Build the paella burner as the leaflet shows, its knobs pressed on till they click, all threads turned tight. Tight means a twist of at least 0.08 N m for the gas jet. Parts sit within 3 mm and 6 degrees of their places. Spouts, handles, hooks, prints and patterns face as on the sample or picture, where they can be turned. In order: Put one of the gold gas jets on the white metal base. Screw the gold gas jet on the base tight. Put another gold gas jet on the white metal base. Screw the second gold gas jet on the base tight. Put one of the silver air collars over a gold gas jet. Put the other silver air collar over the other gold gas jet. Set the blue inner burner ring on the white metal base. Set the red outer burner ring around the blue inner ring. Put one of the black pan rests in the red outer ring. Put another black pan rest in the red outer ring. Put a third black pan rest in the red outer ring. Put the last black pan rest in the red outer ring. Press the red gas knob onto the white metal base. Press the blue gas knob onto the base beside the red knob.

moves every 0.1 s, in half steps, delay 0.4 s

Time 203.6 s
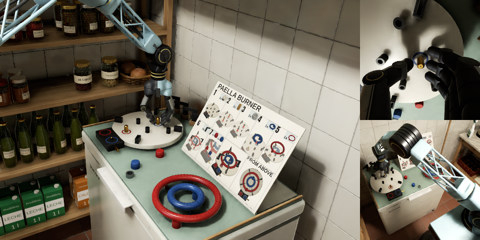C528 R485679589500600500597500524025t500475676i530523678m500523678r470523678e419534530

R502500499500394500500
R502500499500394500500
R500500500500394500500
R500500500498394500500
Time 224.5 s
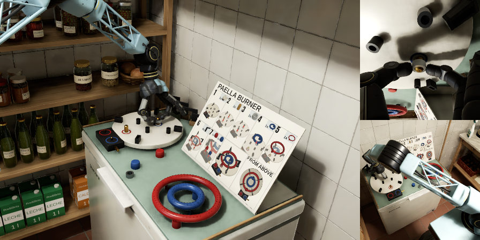C528 R486683589520596478583496556023t500474658i530611668m500521660r470611667e403548543

hold
Rt500501499i500503498m500499500
Rt500500501i500501500m500499500
Rt500499500m500501500
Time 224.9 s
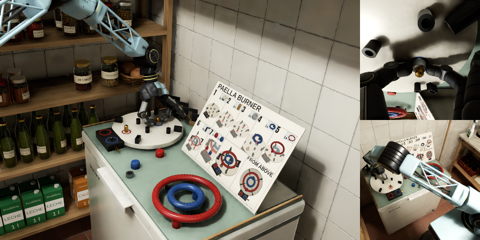C528 R486685589520596478583495556023t500474658i530611668m500521660r470611667e403548543

hold
Rt500498500m500501500
Rt500498500m500501500
Rt500495500m500504500
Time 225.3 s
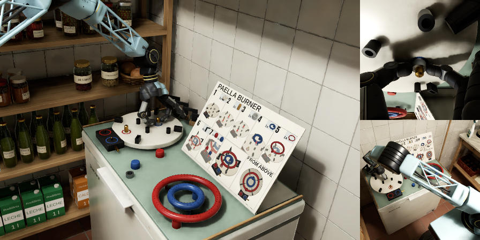C528 R486685589520596478583495556025t500473658i530612668m500522660r470611667e403548543

Rt500496500
Rt500498500i500502499m500504500r500504497
Ri500508494r500509494
Rt500501500i500509492r500510493
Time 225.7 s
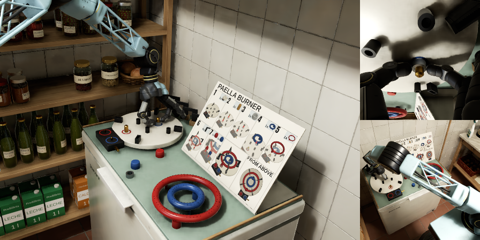C528 R486685589520596478583495556029t500471658i530612667m500523660r470611667e403548543

Ri500508493r500508494
Ri500506495r500505496
Ri500504497
Ri500502498r500502498
